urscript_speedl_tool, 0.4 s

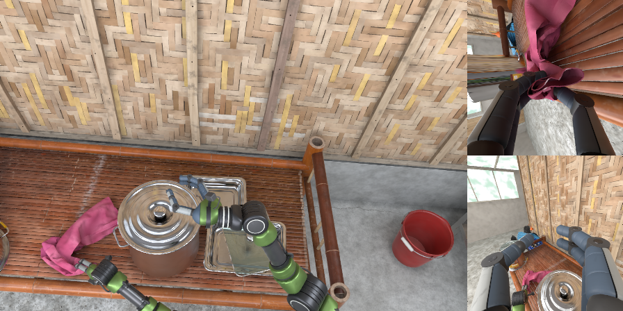R -84 1009 630, -78 -4 62, 62 0 78, 35, tips 0 -27 146, 12 26 147, -12 26 146. L -508 1699 655, -76 47 45, 42 88 -22, 0, tips 0 6 144, 12 -6 147, -12 -8 148. Camera 1783, 6 80 60, 100 -7 0

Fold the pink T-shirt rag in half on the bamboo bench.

speedl(in_tool([0.000, 0.000, 0.000, 0.00, 0.00, 0.00]), a=5) # right
rq_move(185) # right
set_thumb([0.000, 0.000, 0.000]) # right
set_index([0.000, 0.000, 0.000]) # right
set_middle([0.000, 0.000, 0.000]) # right
speedl(in_tool([0.007, 0.087, 0.014, -0.14, 0.17, 0.02]), a=5) # left
rq_move(255) # left
set_thumb([0.000, 0.000, 0.000]) # left
set_index([0.000, 0.000, 0.000]) # left
set_middle([0.000, 0.000, 0.000]) # left
